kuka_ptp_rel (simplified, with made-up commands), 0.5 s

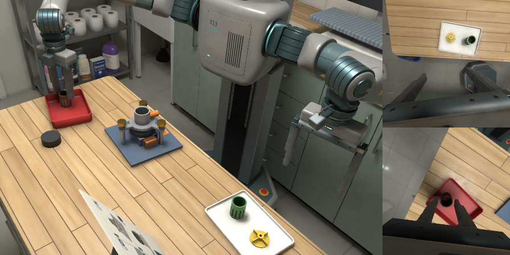R joints 110 52 -109 102 -79 85 37, 598 -337 58, 0 0 -100, -17 99 0, 52. L joints 111 75 -88 102 100 -110 29, 500 518 168, 0 0 -100, 0 -100 0, 128. Torso joints 619. Camera 1188 658 777, -63 -47 -62, -63 78 5

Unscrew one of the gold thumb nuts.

R: PTP_REL {A1 3.88, A2 -3.87, A3 1.14, A4 0.97, A5 4.17, A6 2.39, A7 14.52}
L: PTP_REL {A1 -0.07, A2 0.05, A3 -0.04, A4 -0.02, A5 -0.04, A6 0.09, A7 -0.08}
